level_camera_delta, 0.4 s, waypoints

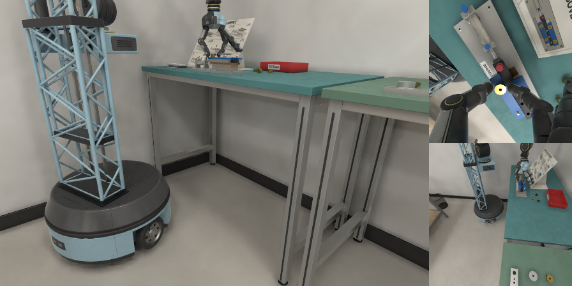R -4 8 1296, 0 100 0, 99 0 11, 30, tips 0 -28 176, 30 125 157, 0 25 178, -30 125 157. Base. Camera 951, 0 35 94, 100 -1 0

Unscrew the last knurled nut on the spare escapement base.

R500500499500499500491t500507500i500501499m500493500r500500500 B500500500
